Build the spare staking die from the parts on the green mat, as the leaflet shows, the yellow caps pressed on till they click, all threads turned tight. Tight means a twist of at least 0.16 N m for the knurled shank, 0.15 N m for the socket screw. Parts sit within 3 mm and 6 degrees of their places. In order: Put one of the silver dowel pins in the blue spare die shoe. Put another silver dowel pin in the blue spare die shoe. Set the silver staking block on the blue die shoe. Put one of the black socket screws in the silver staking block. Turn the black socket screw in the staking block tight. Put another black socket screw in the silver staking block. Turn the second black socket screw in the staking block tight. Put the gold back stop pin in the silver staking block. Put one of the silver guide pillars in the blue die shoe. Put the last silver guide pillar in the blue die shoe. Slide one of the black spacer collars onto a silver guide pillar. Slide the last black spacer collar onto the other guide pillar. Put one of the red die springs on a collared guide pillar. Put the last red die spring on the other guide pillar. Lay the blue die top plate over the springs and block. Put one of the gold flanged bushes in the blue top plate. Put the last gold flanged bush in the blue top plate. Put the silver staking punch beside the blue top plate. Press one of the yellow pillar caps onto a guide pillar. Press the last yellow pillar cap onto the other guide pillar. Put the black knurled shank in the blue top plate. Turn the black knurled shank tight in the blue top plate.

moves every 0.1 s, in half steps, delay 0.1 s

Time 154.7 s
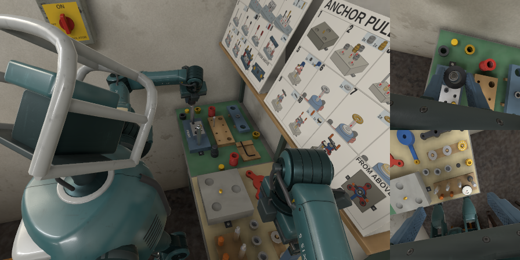C544 R536624296501600500515500401110e525582223 L489657461490587549598500520036e421618438

L500518500
L500528500
L500538500
L500548500
L500552500
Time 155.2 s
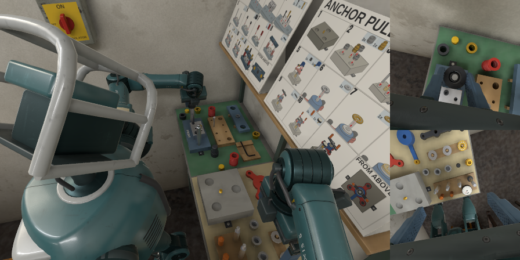C544 R536624296501600500515500401110e525582223 L489665461490587549598500520036e420618438

L499554498
L499552498e504504500
L500552500
L500552500
L500552500
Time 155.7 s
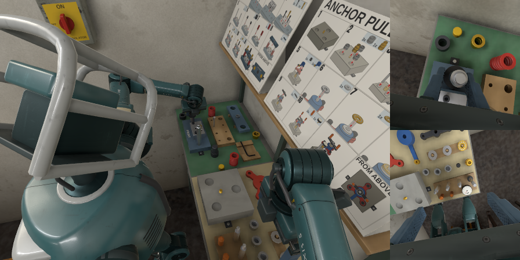C544 R536624296501600500515500401110e525582223 L489678461490587549598500520036e421618438

L500550500
L499538498e514486506
L499524498
L501512497
L500504500
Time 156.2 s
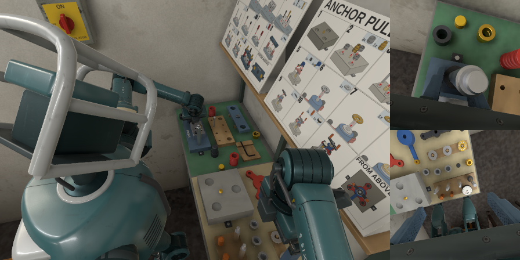C544 R536624296501600500515500401110e525582223 L489689461490587549598500520036e425615439

hold
hold
L500500500500500500500
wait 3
L500500500500500500510
L500500500500500500509
hold
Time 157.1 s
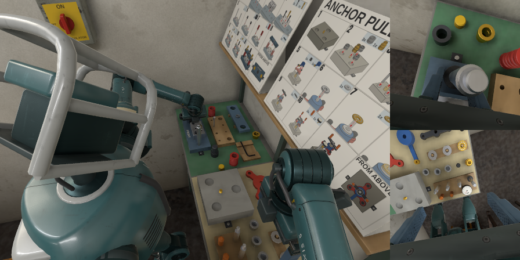C544 R536624296501600500515500401110e525582223 L489689461491587549598500520038e425615440

hold
L501498497
L501490493
L502480487
L502470483
L503462480498504501500
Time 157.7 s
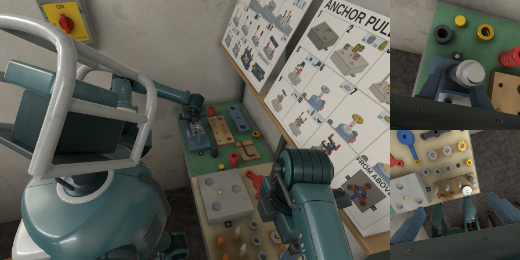C544 R536624296501600500515500401110e525582223 L490687459491587549598500520045e424615439

L500456479498514501500
L492454481497528499504
L478460484497546499500
L460474489498558501500e400526458
L444492498500562500500e381526439
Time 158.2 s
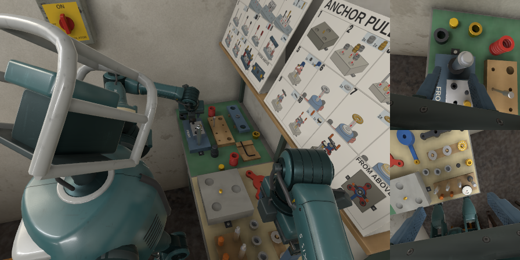C544 R537624296500600500515500401110e525582223 L489677455498588548600500505049e414618436

L444510510502562499500e385516430
L456522528502562499500e409504435
L475530547502562499500e444496455
L492536566500564500500e476490481
L502540572500562500500e502486504
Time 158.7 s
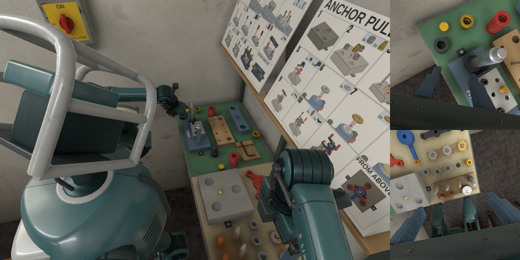C544 R536624296501600500515500401110e525582223 L477677458525587542587500450049e389621421

L505538570502560499500e517492516
L504532563502552499500
L503522548502538499500
L502512529502524499500
L501506511
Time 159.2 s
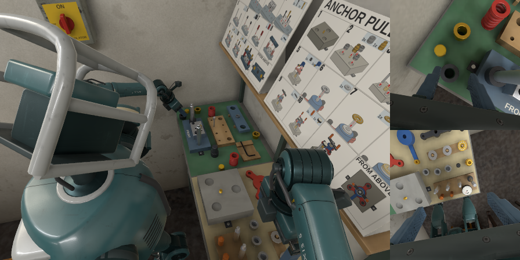C544 R536624296501600500515500401110e525582223 L477687476544587524549500413049e393619424

hold
hold
L502514499
L501528502
L501534502
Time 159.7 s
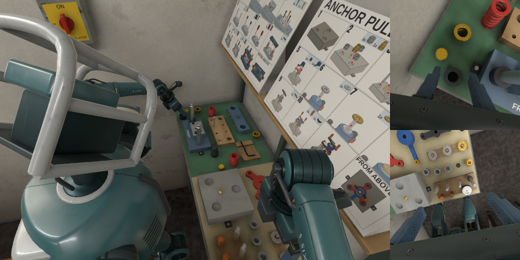C544 R536624296501600500515500401110e525582223 L477689477545587522545500411049e394619425

L500528500501500502476
L499518498
hold
hold
hold
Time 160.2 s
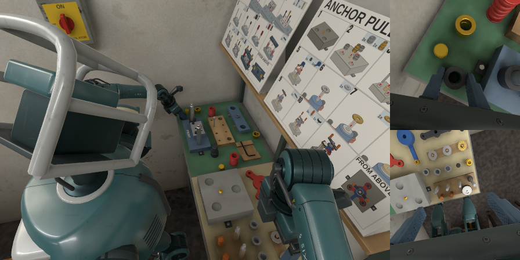C544 R536624296501600500515500401110e525582223 L477695477544587523545501411038e395620426

hold
L500496500
L500482500
L501466497499504498500e489500492
L499454478499522498500e481502485
L500448457500542500500e476504481
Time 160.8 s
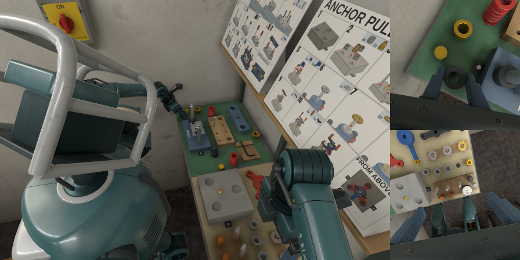C544 R536624296501600500515500401110e525582223 L477690477545587521542500409037e394619425

L499450444500554500500e479504482
L499458439497560499500e483506484
L498462437497562499500e491506491
L497464436500562500500e495502496
L502464436500562500500e504502503
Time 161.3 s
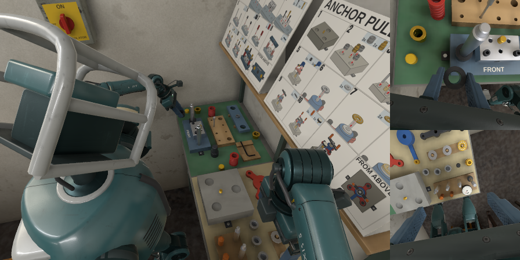C544 R536624296501600500515500401110e525582223 L477679462550587496492500400037e389620421

L508464439498562501500e513498511
L518462440497562499500e525498521
L525464441497562499500e532500526
L533464444500562500500
L540462447500562500500
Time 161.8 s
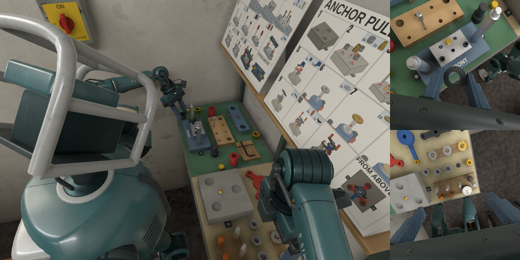C544 R536624296501600500515500401110e525582223 L481669446540587470440500420037e393620424

L543462450498560501500
L546464450498560501500
L545466453499558498500
L539468459499552498500
L529476469500540500500
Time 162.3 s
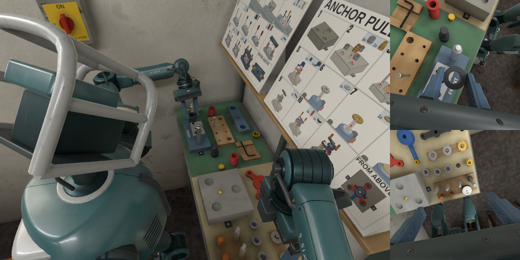C544 R537624296501600500515500401110e525582223 L492660433518587453407500464037e410616435

L520484478500526500500
L510492490500514500500
hold
hold
hold
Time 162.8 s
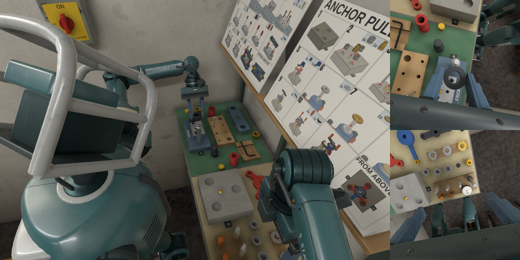C544 R536624296501600500515500401110e525582223 L496656429510587451402500481037e418614438

hold
L503500480
L507500462
L507500462
L506500472
L503502485
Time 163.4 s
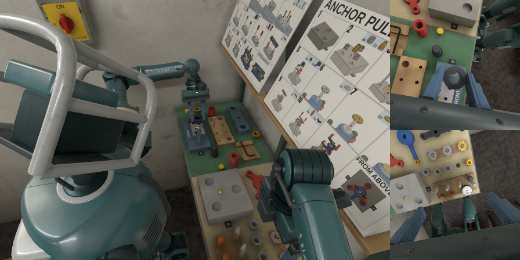C544 R536624296501600500515500401110e525582223 L497657423510587451402500481037e418614438

L501504493
L501510497500498500500e499508498
L500518500
L500530500
L500540500
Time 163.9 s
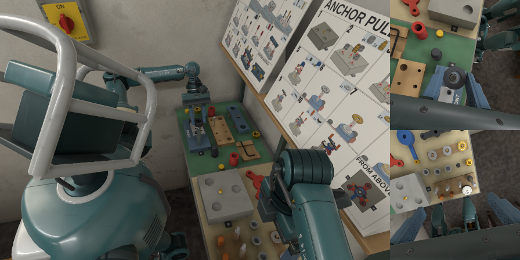C544 R536624296501600500515500401110e525582223 L497658421510587451402500480037e418615438

L500546500
L500552500
L500554500
L498554501
L498554501
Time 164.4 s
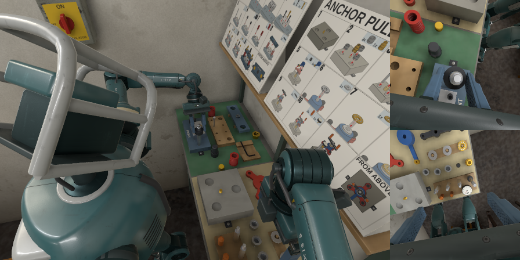C544 R536624296501600500515500401110e525582223 L498672421510587451402500480037e419614438

L500554500
L500552500
L500548500
L500538500
L500524500
